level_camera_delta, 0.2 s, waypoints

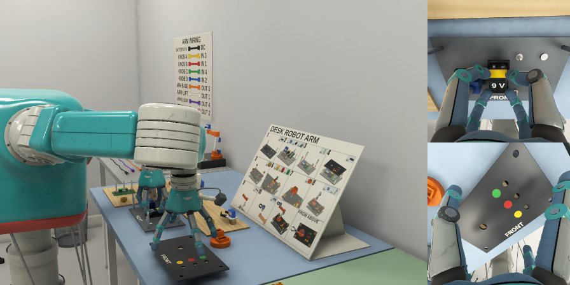R -68 392 867, 0 100 1, -91 1 -42, 126, tips 0 -73 123, 95 0 110, 0 72 124, -96 0 109. L -186 426 1164, 1 100 1, 94 0 -35, 33, tips 0 22 122, 24 0 122, 0 -24 122, -23 0 121. Base. Camera 450, 0 19 98, 100 1 0

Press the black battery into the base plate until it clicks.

R500500500t500500500i502500498m500500500r500500500 L500504500500500500485t500478488i469500482m500531481r529500483 B500500500
